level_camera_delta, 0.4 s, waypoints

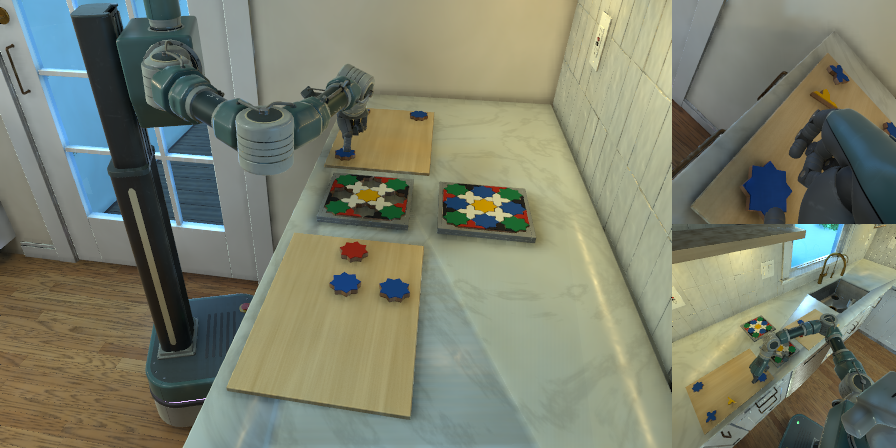R 19 573 1173, 0 100 0, -2 0 100, 31, tips 16 15 108, 16 79 108, 6 43 74, -10 40 65, -21 39 59. Base. Camera 610, -1 57 82, 100 1 0

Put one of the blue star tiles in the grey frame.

R500521498501501499501t500501500i500499500m500500500r500500500l500500499 B500500500
